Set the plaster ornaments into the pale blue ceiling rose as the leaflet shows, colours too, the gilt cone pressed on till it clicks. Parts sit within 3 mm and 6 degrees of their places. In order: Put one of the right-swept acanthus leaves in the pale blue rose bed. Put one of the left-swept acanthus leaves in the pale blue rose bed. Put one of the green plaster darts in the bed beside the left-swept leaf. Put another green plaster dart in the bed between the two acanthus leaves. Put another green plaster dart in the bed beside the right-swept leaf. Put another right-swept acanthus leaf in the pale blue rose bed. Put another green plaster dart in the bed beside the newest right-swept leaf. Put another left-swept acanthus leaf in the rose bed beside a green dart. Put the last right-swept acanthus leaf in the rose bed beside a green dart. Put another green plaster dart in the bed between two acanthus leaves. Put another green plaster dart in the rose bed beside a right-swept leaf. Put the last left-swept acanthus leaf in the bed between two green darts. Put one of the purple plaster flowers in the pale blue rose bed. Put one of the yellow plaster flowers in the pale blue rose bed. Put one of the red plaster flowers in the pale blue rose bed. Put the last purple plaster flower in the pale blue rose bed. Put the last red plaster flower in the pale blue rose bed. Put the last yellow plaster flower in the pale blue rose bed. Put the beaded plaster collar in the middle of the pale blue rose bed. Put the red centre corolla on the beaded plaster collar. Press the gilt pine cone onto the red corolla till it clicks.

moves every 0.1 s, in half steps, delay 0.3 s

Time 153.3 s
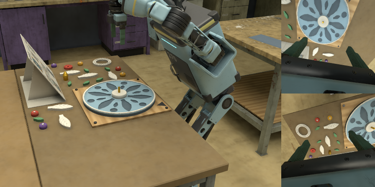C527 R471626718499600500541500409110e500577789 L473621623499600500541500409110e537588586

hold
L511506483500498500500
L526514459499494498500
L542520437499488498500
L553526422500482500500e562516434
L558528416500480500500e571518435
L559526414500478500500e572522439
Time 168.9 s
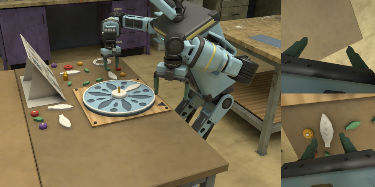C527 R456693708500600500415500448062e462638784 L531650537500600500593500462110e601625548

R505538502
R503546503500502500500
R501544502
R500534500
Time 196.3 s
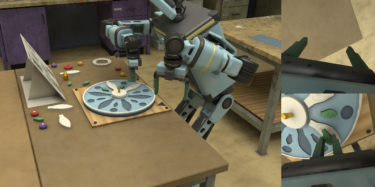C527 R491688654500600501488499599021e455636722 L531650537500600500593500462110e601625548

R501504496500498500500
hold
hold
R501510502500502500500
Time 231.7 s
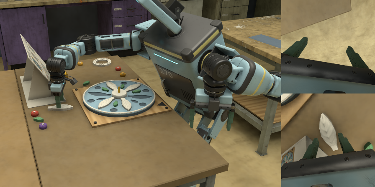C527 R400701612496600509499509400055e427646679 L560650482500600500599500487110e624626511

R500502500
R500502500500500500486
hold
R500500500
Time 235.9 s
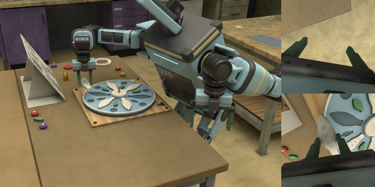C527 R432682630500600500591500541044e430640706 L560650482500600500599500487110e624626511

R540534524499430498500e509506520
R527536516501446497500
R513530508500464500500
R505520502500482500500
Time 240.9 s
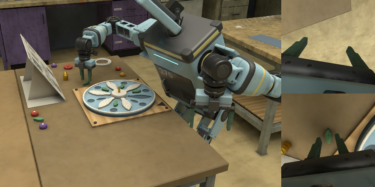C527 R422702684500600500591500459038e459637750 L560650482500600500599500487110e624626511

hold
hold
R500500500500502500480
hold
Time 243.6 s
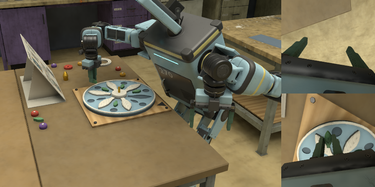C527 R437687650500600500542500591021e440640728 L560650482500600500599500487110e624626511

R528504440500428500500e474502433
R529508437499432498500e478502429
R529510437499436498500e480506431
R523516450500452500500
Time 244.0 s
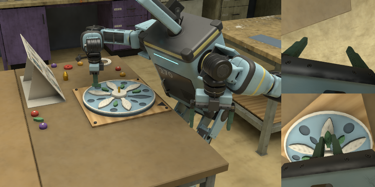C527 R443688638500600500487500599021e433643715 L560650482500600500599500487110e624626511

R514518468498470501500
R507512485498484501500
hold
hold
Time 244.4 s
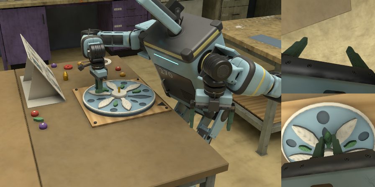C527 R448690625500600500447500585021e429644700 L560650482500600500599500487110e624626511

hold
R500512500
R502524499
R502528499
R500526500
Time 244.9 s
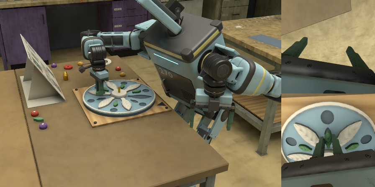C527 R449692624500600500444500583021e428645698 L560650482500600500599500487110e624626511

R500520500
R500514500
R500510500
R500508500
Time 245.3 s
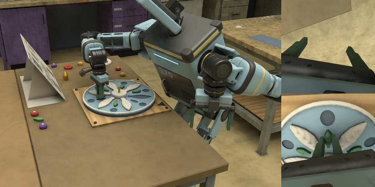C527 R449697624500600500444500583021e429647698 L560650482500600500599500487110e624626511

hold
hold
hold
R500502500500500500510
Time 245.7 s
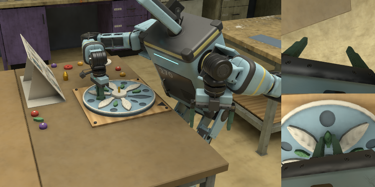C527 R449699624499600500444500583021e429648698 L560650483500600500599500487110e624626511

R500502500500500500508
hold
hold
R500496500
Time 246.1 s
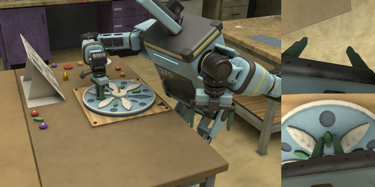C527 R449700624500600500444500583030e429649698 L560650482500600500599500487110e624626511

R498478501
R494458500500502500510
R475456502500508500500
R451464506500516500500
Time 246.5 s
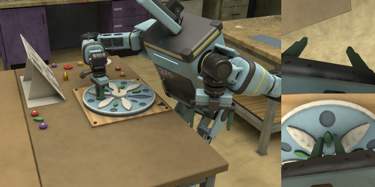C527 R449699624500600500444500583029e429649698 L560650482500600500599500487110e624626511

R429476508502522499500
R415484511500526500500
R414490509500526500500e503488520
R422494508500522500500
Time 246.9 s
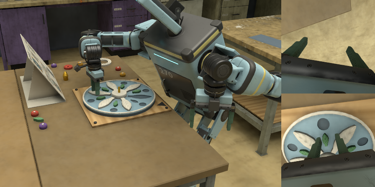C527 R441690625500600500451500587039e429645700 L560650482500600500599500487110e624626511

R443496505500514500500
R463498504500508500500
R482500502
R494500500
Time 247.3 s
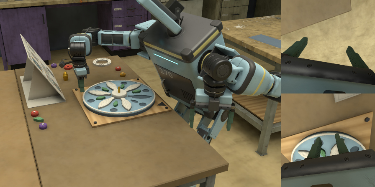C527 R423688627500600500467500595039e429643703 L560650482500600500599500487110e624626511

hold
hold
B500500501
B500502510
B499505527
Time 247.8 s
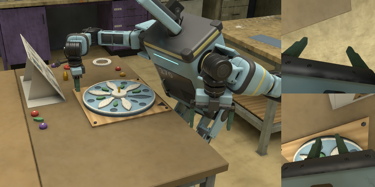C527 R420688628500600500470500595039e429643703 L560650482500600500599500487110e624626511

B498509545
B498511556
B498512558
B498511553
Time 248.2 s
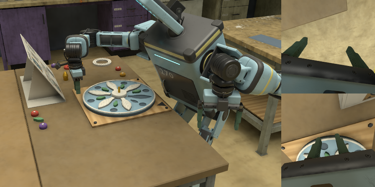C527 R423688616501600500462500593039e427643692 L573650482500600499600500495110e636626514

B498509541
B499505524
hold
hold
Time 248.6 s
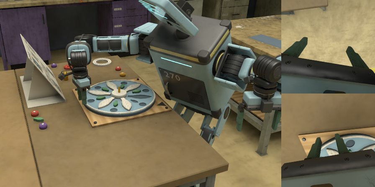C527 R433688592500600500449500586039e425643671 L602650482500600500600500510110e655626523

hold
hold
hold
hold
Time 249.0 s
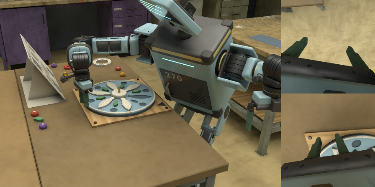C527 R434688589500600500447500585039e425643664 L606650482500600499599500512110e661626526

hold
R471500495500506500500
R442500491500512500500
R421502487500520500500
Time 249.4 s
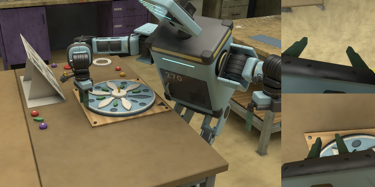C527 R435688589500600500447500585039e425643664 L606650482500600500599500512110e661626526

R407504483500526500500
R401502484500530500500
R401502484500532500500
R401504484499532503500
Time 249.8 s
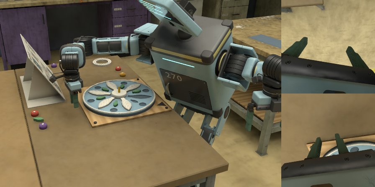C527 R421688586501600500457500590039e425643663 L606650482500600500599500512110e661626526

R403506483499532503500
R405508482500528500500
R414510483500524500500
R437516488499516503500
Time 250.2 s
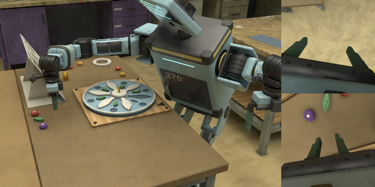C527 R396689583501600500483500599039e426643653 L606650482500600499599500512110e661626526

R461518492499510503500
R482510496
R494502500
hold
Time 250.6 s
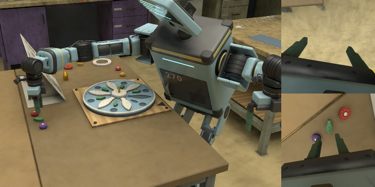C527 R383692581501600500495500600039e428643643 L606650482500600500599500512110e661626526

R500500500
R500504500
R501520502
R500538506500498500500e497510510
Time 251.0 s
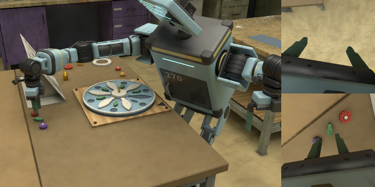C527 R381693581500600500496500600039e429643641 L606650482500600500599500512110e661626526

R501546508
R500544506500498500500
R499534503
R498524501
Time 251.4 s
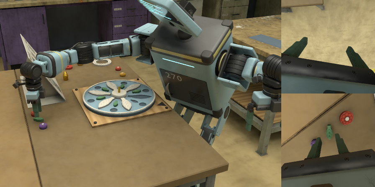C527 R381699581500600500496500600039e429644642 L606650482500600500599500512110e661626526

R500514500
R500508500
hold
hold
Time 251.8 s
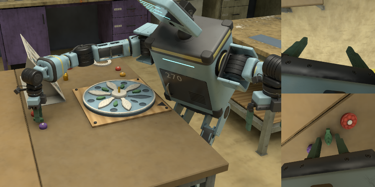C527 R381705582500600500495500600039e429648643 L606650482500600500599500512110e661626526

R502500499500500500479
hold
hold
hold
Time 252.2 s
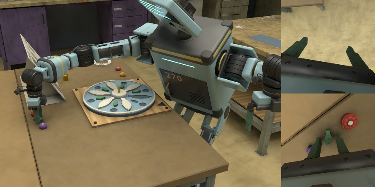C527 R381706582500600500495500600039e429648642 L606650482500600500599500512110e661626526

hold
R498500501500500500495
hold
R500500500
hold
R500496500
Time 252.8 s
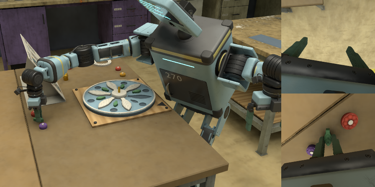C527 R381706582500600500495500600021e429648643 L606650482500600500599500512110e661626526

R500472500
R504446499
R520434495500502500500
R541434490502506499500
R564448482502508499500
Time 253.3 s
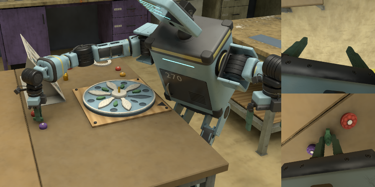C527 R381704582500600500495500600021e429647643 L606650482500600500599500512110e661626526

R583464477500508500500e495486521
R591480475500510500500
R595488473500510500500
R595496473501510497500
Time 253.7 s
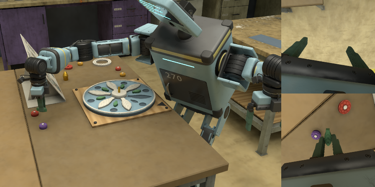C527 R390690579500600500499500600021e427642646 L606650482500600500599500512110e661626526

R594496472499510498500
R590500473499508498500
R583500476502508499500e505500479
R564498482e504494482
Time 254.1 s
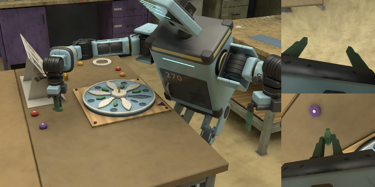C527 R410687573500600500506500600021e427642648 L606650482500600500599500512110e661626526

R542498487500502500500
R521500493
hold
R500500500499500498500
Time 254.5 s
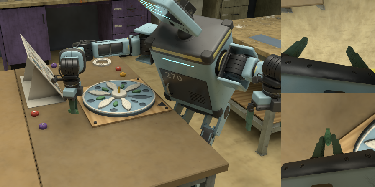C527 R428687568500600500512500599021e428642644 L606650482500600500599500512110e661626526

hold
hold
B499498500
B496494500
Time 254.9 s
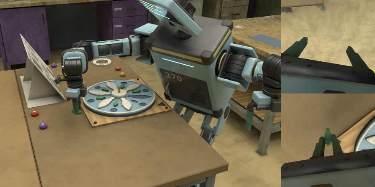C527 R431686567500600500512500599021e428643643 L606650482500600500599500512110e661626526

B493489500
B490485500
B487481500
B485477501
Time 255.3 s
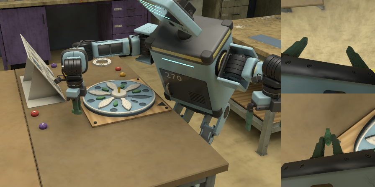C527 R430687568501600500512500599021e428643644 L606650483500600500599500512110e661626527

B483474501
B481472500
B479469500
B478466501
